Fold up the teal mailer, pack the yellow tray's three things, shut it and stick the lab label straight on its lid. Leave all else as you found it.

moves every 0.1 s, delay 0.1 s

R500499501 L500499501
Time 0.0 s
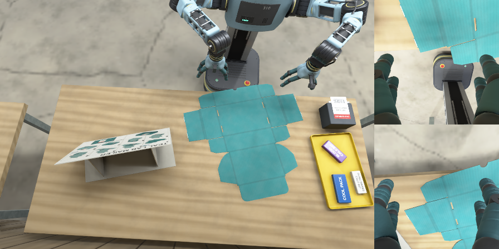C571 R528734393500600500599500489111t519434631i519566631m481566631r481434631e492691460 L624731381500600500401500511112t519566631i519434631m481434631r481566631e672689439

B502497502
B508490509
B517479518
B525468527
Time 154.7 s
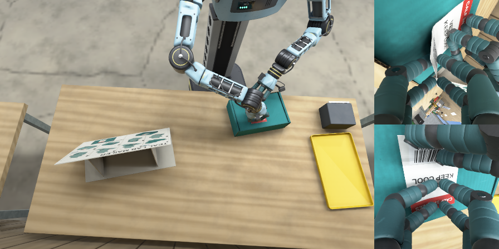C571 R580747346537593507591462517001t519494629i519511631m481511631r481493629e494687380 L575743364447559439504430429002t519509631i519491632m481492630r481509630e657720452

Rt500485506r500486506 Li500494498r500503500
Rt499484506
Rt499483506r500485505 Lm500499501r500501501
Rr500485505 Li500500499r500501501
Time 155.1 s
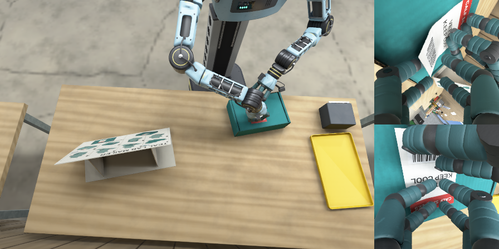C571 R580746346538592507591462517002t519492630i519511631m481511631r481492630e494687380 L575743364447558439504429429015t519514631i519483631m481487631r481513630e657720452

Rt499483505r500485505 Li500501499m500499500
Rt499482505r500484505
Li500502500
Rt499481505r500483505 Li500502500
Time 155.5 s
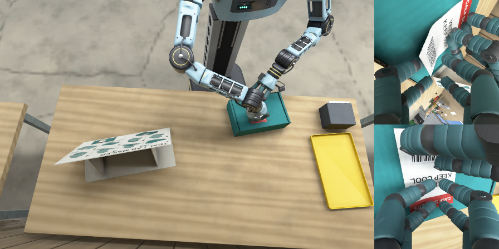C571 R581746346538592507591462517003t519491630i519511631m481511631r481491631e494687380 L575743364447558439504429429015t519514631i519483631m481486631r481514631e657720452

R500512502 Li500502500
Rt500481505r500483505 L501500501i500502500
L500500502i500502500
Rt500481505 L500500504i500502500
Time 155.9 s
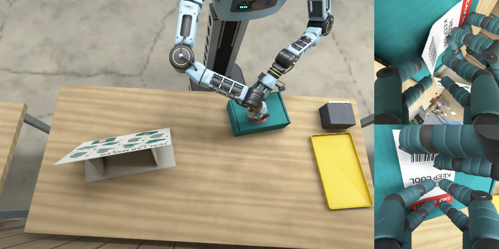C571 R581746346538592506591462517004t519490630i519511631m481511631r481490631e494687380 L575743364447558439504429429013t519514631i519485631m481486631r481514631e657720452

L499499507
Rt499480505r500483504 L498498510
L498497513i500501499
L497494519
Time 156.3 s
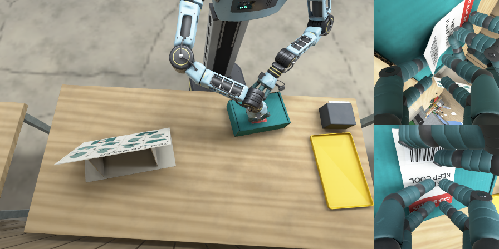C571 R581746346538592507591462517004t519490631i519511631m481511631r481490631e494687380 L575743365447558438504429429012t519514631i519486632m481486631r481514631e657720453

Rr500483505 L498491526
Rr500482505 L504486531504500501500
R499512500 L513485529509500501500t500506500i500494500m500494500r500506500
R498508500t499480505 L519485521513500502500t500518500i500481500m500483500r500517500
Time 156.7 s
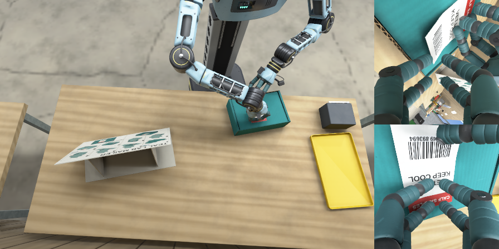C571 R581746347538592507591462517005t519489631i519511631m481511631r481489631e494687380 L575741372447558439504430429011t519514631i519487631m481486631r481514631e659720457

R498502501e498496499 L523486515515500503500t500528500i500471500m500472500r500528500
R498497502500499501500 L526487508515500503500i500476500e523482498
R496494504 L528487503515500503500e522481495
R494495510t499485503r500487503 L533486497517501503500e522479491
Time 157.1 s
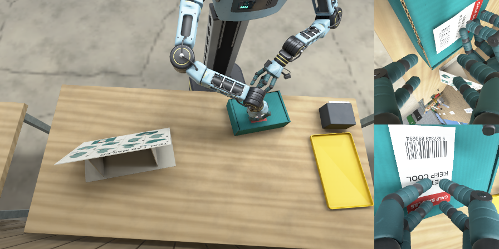C571 R582745347537592507591462517009t519485633i519511631m481511631r481485633e494686379 L582737378445565447506440420059t519539631i519464631m481464631r481536632e666715458

R493497517t499490502r500492501 L539485492519501503500
R493499524t500495501r500498500 L545484488520500503500
R494502527t500499500r500502499 L550484485521500504500
R495507524t501503500r500508498 L553484483520500504500
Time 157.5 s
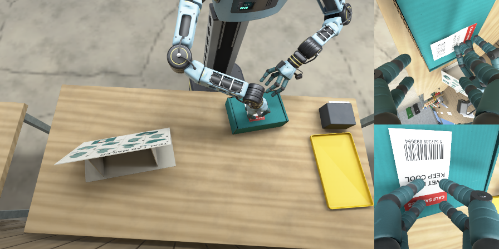C571 R580743350537593507591463517019t517476635i519511631m481511631r481475635e491685379 L593733376443572460508456410069t519543631i519458631m481457631r481542631e673708455

R496513518t501505499r500512497 L554485481519500504500
R497517512t501506499r500511497 L548487483516500503500
R498519508t501505499 L539489485512500503500
R499517505t501502499r500504499 L525493491
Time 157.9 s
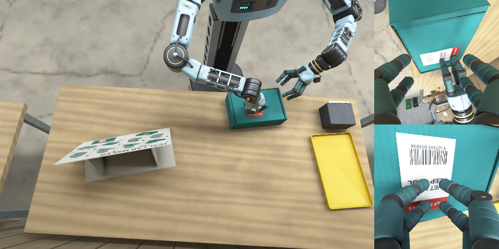C571 R579745356537593507591463518010t518485633i519511631m481511631r481485632e488686381 L609729371440576475509476403069t519543631i519458631m481457631r481543631e677702451

Rt501499500 L514496495504500501500
L506499498
R502508503t501494503r500495503
R501497503t502492503r500493503
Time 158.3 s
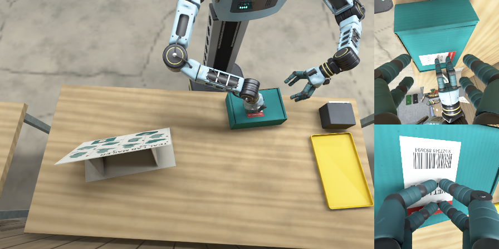C571 R578747356537593506591463518001t518493629i519511631m481511631r481495628e488687381 L615727369439577480509482402069t519543631i519458631m481457631r481543631e678700449

R499485504t502484504i500507500m500506500r500484504
R495471506t501471503i500518500m500518500r500469503
R488460508t501458499i500529500m500529500r500455499
R480454512t499471498i500526500m500526500r500471499
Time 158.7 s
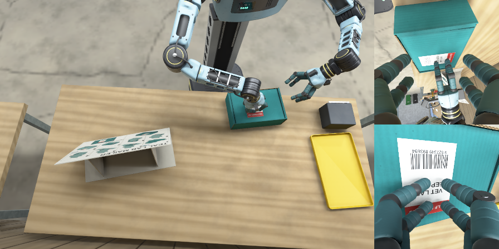C571 R579744357536593507591463518022t520479632i519517631m481517631r481481632e487686381 L616727369439577481510483402069t519543631i519458631m481457631r481543631e678700449

R472455516t499490499r500488499
R464460519t499503500e463480511
R457466521r500502500e459481516
R448473522r500502500e452481524
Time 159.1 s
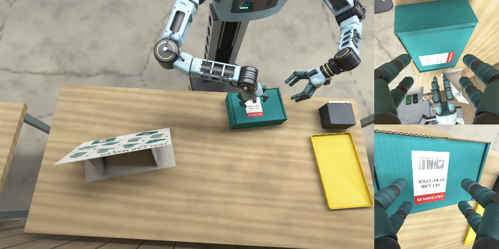C571 R573732360537593506591462518071t519453631i519541631m481541632r481455631e479681382 L615727369439577481509483402069t519543631i519458631m481457631r481543631e678700449

R441479523
R435483522
R434486522
R440488519
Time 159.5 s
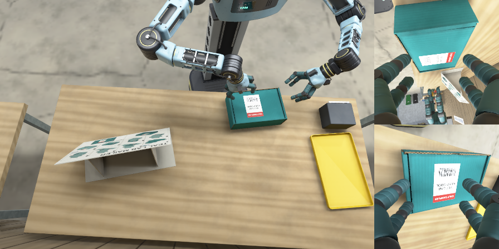C571 R555723367537593506591462517070t519457631i519543631m481542631r481457631e463675391 L615727369439577481509483402069t519543631i519458631m481457631r481543631e678700449

R450491516
R467494511
hold
hold
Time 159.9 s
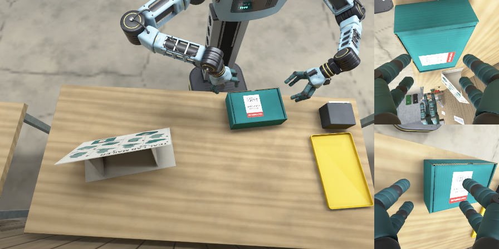C571 R539720372537593506591462517070t519457631i519543631m481542631r481457631e451670404 L615727369439577481509483402069t519543631i519458631m481457631r481543631e678700449

hold
R499500501
hold
R501500501
R507502501500501500500
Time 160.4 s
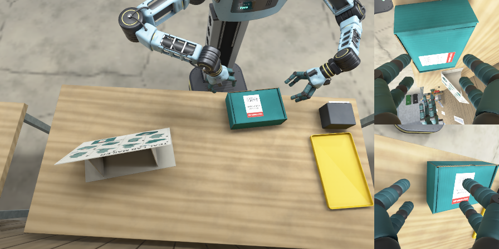C571 R537720372537593507591463518070t519457631i519543631m481542631r481457631e450670405 L615727369439577481509483402069t519543631i519458631m481457631r481543631e678700449

R517505500500502500500
R531510499500503500500
R544514498500504500500
R553517497500505500500
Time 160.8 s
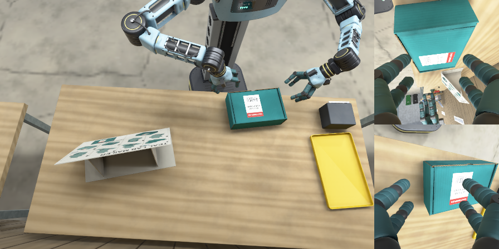C571 R542722372537593507591463516070t519457631i519543631m481542631r481457631e452671402 L615727369439577481509483402069t519543631i519458631m481457631r481543631e678700449

R558519497500505500500e542518462
R559520496499504499500
R559521495499503499500
R558523494
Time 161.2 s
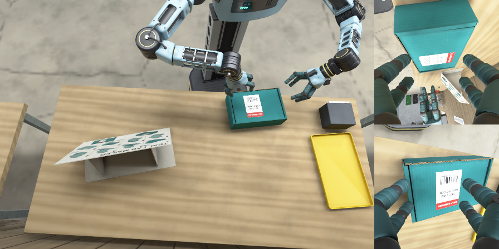C571 R560728371537593505592463511070t519457631i519543631m481542631r481457631e464677391 L615727369439577481509483402069t519543631i519458631m481457631r481543631e678700449

R557525492
R554527491
R549527490
R537525492
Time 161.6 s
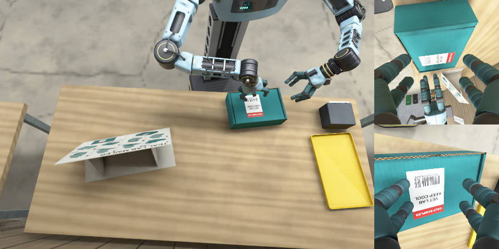C571 R577736368537593505592463510070t519457631i519543631m481542631r481457631e480683383 L615727369439577481509483402069t519543631i519458631m481457631r481543631e678700449

R524522495
R513520497
R506517499
R502514500
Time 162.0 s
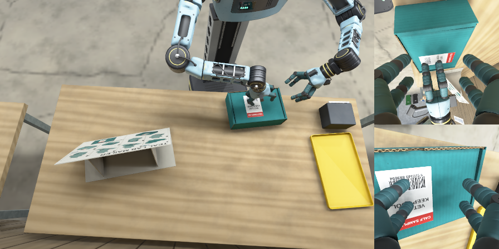C571 R585743366537593505592462510070t519457631i519543631m481542631r481457631e490687381 L616727369439577481509483402069t519543631i519458631m481457631r481543631e678700449

R500511500
R501511500
hold
Rr500498501
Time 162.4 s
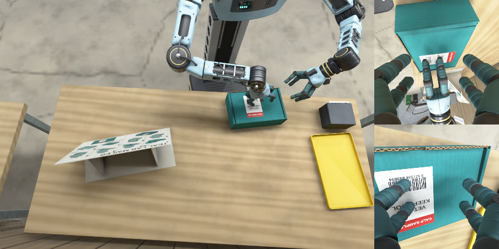C571 R585744366536593503593464511068t519458631i519543631m481542631r481459630e491687381 L615727369439577480509482402069t519543631i519458631m481457631r481543631e678700449

R501507500r500497502
R500498501
R498487501t500498501r500496502e492493499
R492475503
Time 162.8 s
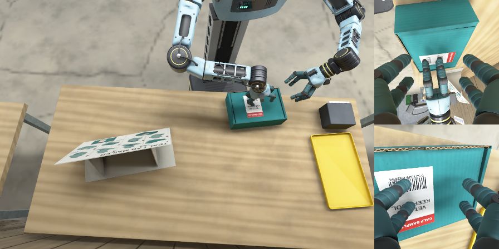C571 R585743366535594503593465510069t519457631i519543631m481542631r481459631e491687380 L615727369439577481509483402069t519543631i519458631m481457631r481543631e678700449

R484465505
R470462510t500501500r500500499
R458463512r500501499
R448468513
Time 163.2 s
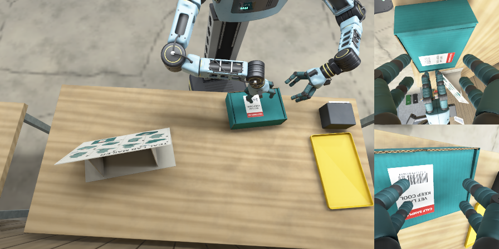C571 R582735367537593504592462510070t519456632i519543631m481542631r481455632e486683380 L616727369439577481509483402069t519543631i519458631m481457631r481543631e678700449

R443473514r500501500
R439477515
R436480517
R435482518
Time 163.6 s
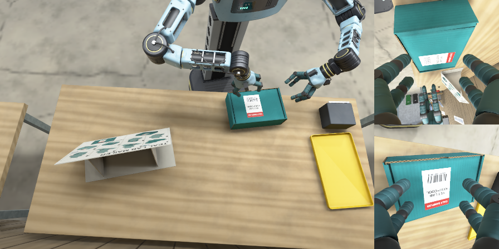C571 R563726371538592504592462510069t519457631i519543631m481542631r481457631e470679386 L615727369439577481509483402069t519543631i519458631m481457631r481543631e678700449

R436484517
R445488515
R457491512
R473494508
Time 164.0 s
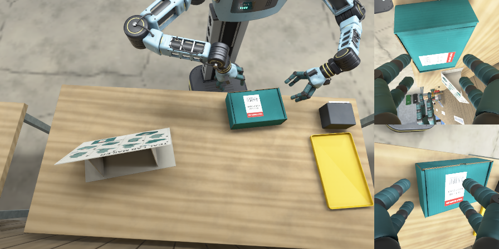C571 R545721376538592504592462510069t519457631i519543631m481542631r481457631e454673400 L615727369439577481509483402069t519543631i519458631m481457631r481543631e678700449

hold
R494499502
hold
hold
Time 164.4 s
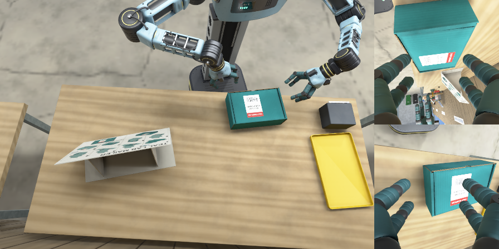C571 R540720377538592504592462511069t519457631i519543631m481542631r481457631e449670405 L615727369439577481509483402069t519543631i519458631m481457631r481543631e678700449

hold
hold
hold
hold
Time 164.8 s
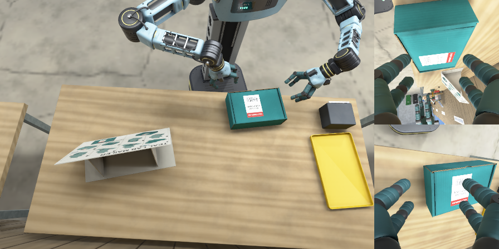C571 R540720377538593504592462510069t519457631i519543631m481542631r481457631e449670406 L615727369439577481509483402069t519543631i519458631m481457631r481543631e678700449

hold
hold
hold
hold
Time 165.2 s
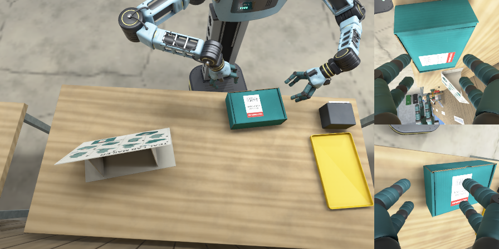C571 R540720377538593504592462510069t519457631i519543631m481542631r481457631e449670406 L615727369439577481509483402069t519543631i519458631m481457631r481543631e678700449

done
